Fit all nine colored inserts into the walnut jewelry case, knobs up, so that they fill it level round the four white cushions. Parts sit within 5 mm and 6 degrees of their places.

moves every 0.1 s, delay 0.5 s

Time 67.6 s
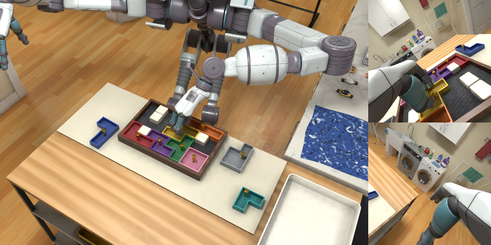C550 R351694492500600500474500403119t521486652i530630654m506630655e349708608 L500752462489599490555515582028t521466653i534417655m509418654e637694497

L523500470502461498500e472487488
L523500470501460498500e469489487
L523501470502460498500e470492487
L523500470502461498500e469495487
L524501470502461499500e472498488
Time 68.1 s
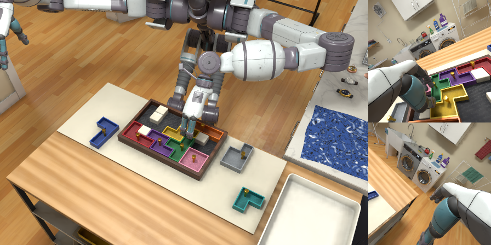C550 R351694492500600500474500403119t521486652i530630654m506630655e349708608 L508747453494599489516512598027t522466653i534418655m509418655e633689496

L524501470501460499500e472497489
L525501470501460499500e469488492
L525502470502460499500e469482495
L524500469501460500500e471484496
L524500469501461500500e469485496
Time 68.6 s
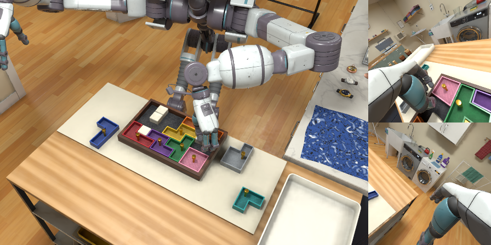C550 R351694492500600500474500403119t521486652i530630654m506630655e349708608 L521747438502600492448508585027t522466653i534418655m509418655e619684490

L525500469501461500500e472494495
L525500469500461501500e472499493
L526501470500461501500e473502493
L525499470500461501500e471501495
L524501472500462501500e466501495
